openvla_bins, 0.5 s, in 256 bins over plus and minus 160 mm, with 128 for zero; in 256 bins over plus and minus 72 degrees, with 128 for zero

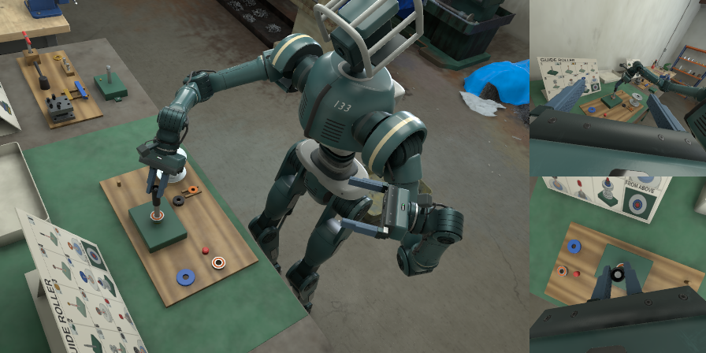R -303 40 1168, -30 90 33, -92 -36 15, 22. L 188 55 923, -96 -24 12, 26 -72 64, 110. Base. Camera 1095, 15 -68 -72

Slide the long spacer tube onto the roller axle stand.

122 153 155 128 128 128 2 128 128 128 128 128 128 255 128 128 128
